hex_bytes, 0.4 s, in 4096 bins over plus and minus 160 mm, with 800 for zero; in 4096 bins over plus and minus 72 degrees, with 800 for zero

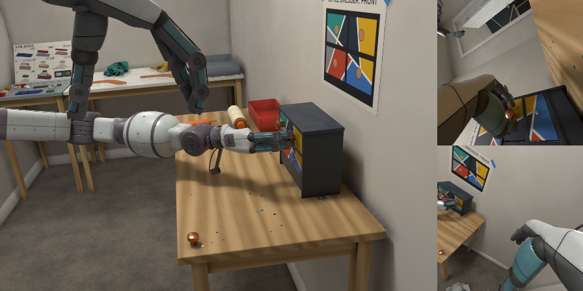R -110 122 458, 0 100 0, 99 0 10, 119, tips 21 -14 152, 30 130 154, 6 130 155. L 148 384 953, 99 0 11, -11 34 93, 29, tips 22 -33 153, 34 -82 154, 9 -83 154. Base. Camera 536, -3 38 93, 100 7 0

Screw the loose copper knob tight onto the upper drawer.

8008008008008008000008008008008008008008008008008058088068028097F8C827F97D47FF80080A80B800828801800800800
